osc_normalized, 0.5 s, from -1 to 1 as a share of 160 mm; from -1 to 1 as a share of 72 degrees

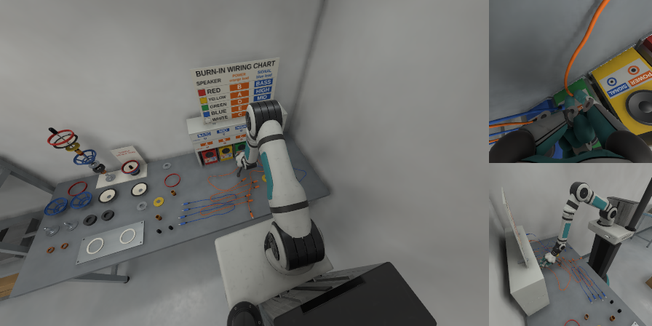R 684 -47 39, 69 -2 -72, 72 -2 69, 26, tips 0 36 64, -15 13 82, 9 10 146, -9 10 146, 14 2 78. Base. Camera 14 162 918, 57 -20 -80, -33 -94 0

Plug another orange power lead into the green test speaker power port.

[0.049, -0.001, 0.026, 0.000, 0.000, 0.000, 0.76, 0.000, 0.000, 0.000, 0.000, 0.000, 0.000, 0.000, 0.000, 0.000, 0.000, 0.000, 0.000, 0.000, 0.000, 0.000, 0.000, 0.000, 0.000]
